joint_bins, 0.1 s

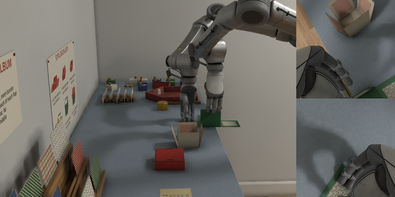R joints 98 40 -112 82 -67 57 -38, 623 -38 27, 1 64 -77, -1 -77 -64, 20, tips 16 32 134, 25 69 135, 6 69 135, -11 70 132. L joints 113 40 -115 99 -67 63 -23, 533 34 97, 0 -50 -87, -1 -87 50, 21, tips 16 -32 135, 25 -69 135, 6 -69 135, -11 -70 131. Torso joints 628. Base. Camera 744 1726 591, 2 -97 -26, -100 -1 -3

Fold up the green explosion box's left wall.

130 129 129 129 129 130 128 81 128 128 128 128 128 128 128 128 128 128 128 128 128 128 128 128 128 128 128 52 128 128 128 128 128 128 128 128 128 128 128 128 128 128 128 128
